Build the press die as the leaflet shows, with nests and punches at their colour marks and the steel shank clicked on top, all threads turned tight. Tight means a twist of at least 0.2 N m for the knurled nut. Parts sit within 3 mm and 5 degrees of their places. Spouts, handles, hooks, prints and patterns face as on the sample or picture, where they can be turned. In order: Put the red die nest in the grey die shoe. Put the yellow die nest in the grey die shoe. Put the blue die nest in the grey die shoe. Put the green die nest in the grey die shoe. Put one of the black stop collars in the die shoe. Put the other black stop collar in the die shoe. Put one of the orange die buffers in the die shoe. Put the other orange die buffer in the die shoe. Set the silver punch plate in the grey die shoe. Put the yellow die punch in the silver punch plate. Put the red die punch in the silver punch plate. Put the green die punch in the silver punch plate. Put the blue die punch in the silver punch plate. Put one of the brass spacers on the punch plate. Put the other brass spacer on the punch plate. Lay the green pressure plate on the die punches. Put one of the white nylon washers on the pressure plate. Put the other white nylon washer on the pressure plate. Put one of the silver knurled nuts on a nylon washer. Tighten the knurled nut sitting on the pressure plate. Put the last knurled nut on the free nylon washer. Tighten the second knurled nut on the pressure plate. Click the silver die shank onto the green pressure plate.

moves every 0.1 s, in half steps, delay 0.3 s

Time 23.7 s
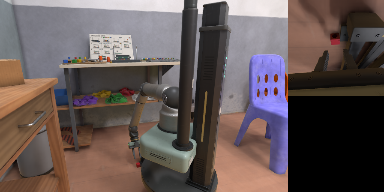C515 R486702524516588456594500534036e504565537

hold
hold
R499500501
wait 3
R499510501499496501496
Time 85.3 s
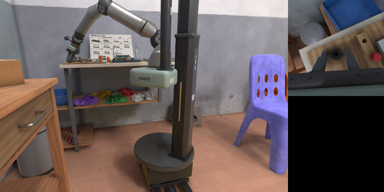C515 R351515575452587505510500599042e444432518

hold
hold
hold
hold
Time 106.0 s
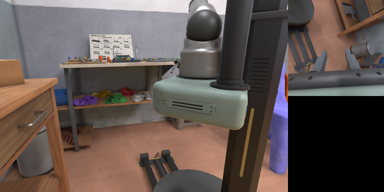C515 R544533523447567448426434491044e565440481

R360428478539410532500e399452463
R367430470536410535500e408454457
R374432463533410535500e417456453
R378434456529414534500e426460447
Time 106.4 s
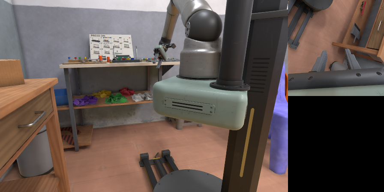C515 R512517520470576443469435430044e541429474

R383434450524416532500e433464446
R395438445522418529500e443466444
R402440440519422529500e450466443
R409444439517426528500e458468443
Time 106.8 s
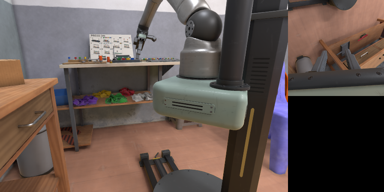C515 R485502510488584447538455419044e524419463

R420448439514430525500e464472445
R429450439512436522500e471476449
R437454441510442521500e477478452
R447460445509446517500e481480456
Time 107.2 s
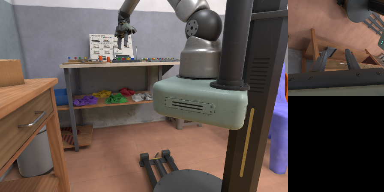C515 R464489496498589455584477452044e514412450

R454464450507452515500e487484462
R461470454506460514500e491486466
R470474462504468510500e493488473
R477480469503474508500e494490480
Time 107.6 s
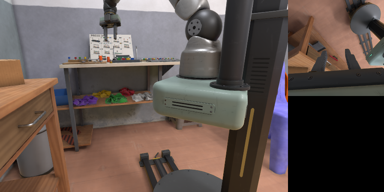C515 R452479484503592462599493490044e510408440

R483486478501480507500e497494483
R491490486501488504500
R496496493
R499500499500498500500
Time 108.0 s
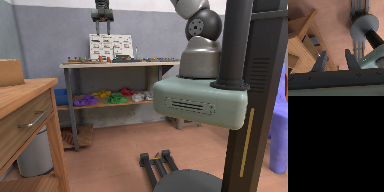C515 R446475477504594466599499511044e508406435

hold
hold
hold
B501498500
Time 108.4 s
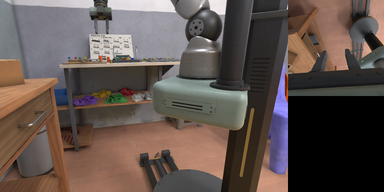C515 R446474476505594466599500514044e508406435

B506493500
B513488500
B520481500
B525475500
B530470500
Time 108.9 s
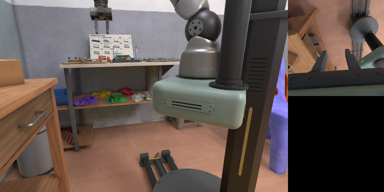C515 R445474480505594466599500514044e507406438

B535465501
B540461501
B543457500
B545455500
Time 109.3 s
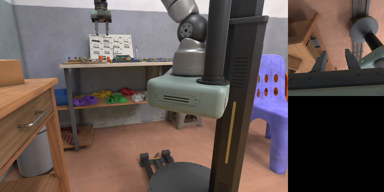C515 R440474497505594466599500514044e503406456

B547454501
B547453501
B548453500
R500500500 B547454500
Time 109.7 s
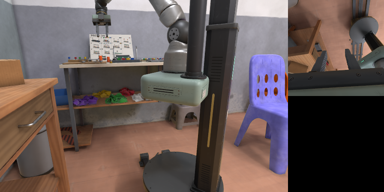C515 R433474525505594466599500514044e496406484

B544456500
B541459500
B538462501
B534467501
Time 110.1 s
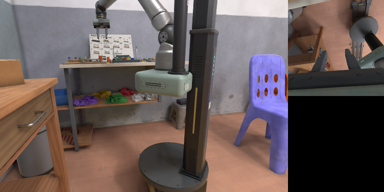C515 R427474554505594466599500514044e489406513

B528472500
B522477500
B517483500
B511489500
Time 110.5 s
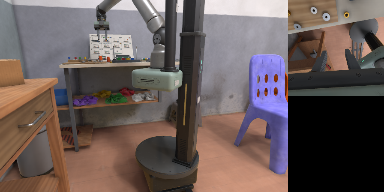C515 R421474575505594466599500515044e484406534

hold
hold
hold
hold
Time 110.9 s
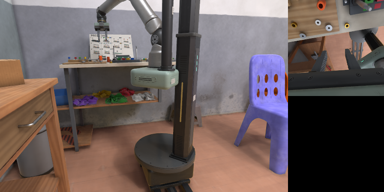C515 R420474582505594466599500515044e482406541

hold
R500500492500502500500
R501502482503504500500
R502502463504508499500
R504502448504514499500
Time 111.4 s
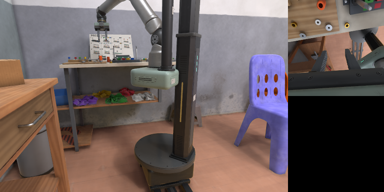C515 R420474581505594466599500514044e483405540

R505504429508518500500
R506504416508520500500
R506504408510522498500
R506508408510524498500
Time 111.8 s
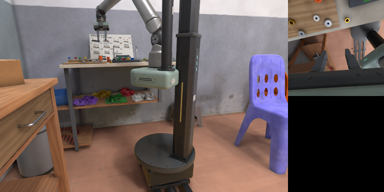C515 R420475572503595469600499506044e488399532

R507510407510524498500
R509516408510524498500
R507524409510522498500
R507530412507522499500
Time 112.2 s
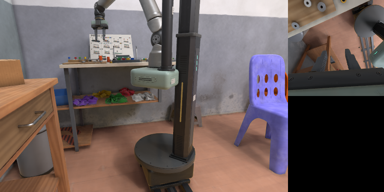C515 R422477551499597476599498488044e497392519

R508538418507524499500
R509542425510522498500
R506540436508518500500
R505534452504514499500
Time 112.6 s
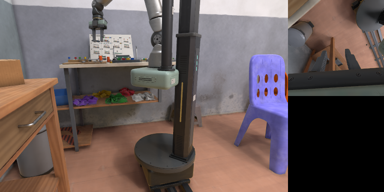C515 R423483531496599484595499470044e504389510

R505524469504510499500
R503514480503506500500
R501506490
hold
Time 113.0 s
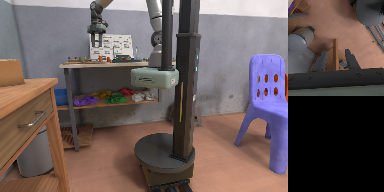C515 R425491518496599490591500458044e505388507

hold
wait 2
R499506501e499506499
R500514500e499514499
R500520500e500522500
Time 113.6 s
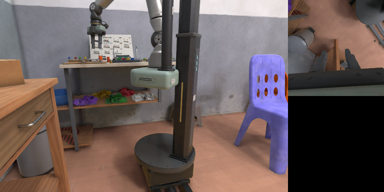C515 R425492516495599491590500456044e505388507

R500526500e500528500
R500532500e500534500
R500538500e500538500
R500544500e497540500
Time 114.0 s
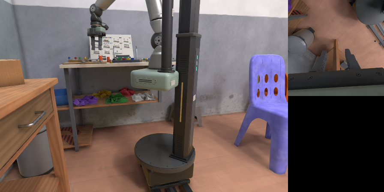C515 R425496517495599491590500456044e504393507

R500550500e496540501
R500546500e496540501
R500540500e500540500
R500540500e500540500
